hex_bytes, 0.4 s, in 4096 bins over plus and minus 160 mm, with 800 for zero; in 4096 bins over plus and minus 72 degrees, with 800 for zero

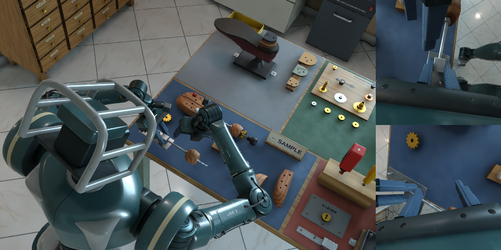R 89 1228 795, -28 94 21, 96 28 5, 70. L 10 1240 790, 46 82 -33, -58 0 -82, 22. Base. Camera 1308, 6 82 56, 100 -8 0

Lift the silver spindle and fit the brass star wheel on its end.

9F16E78BC7217B1B5E5CD6D48C3478800800800FED800800800
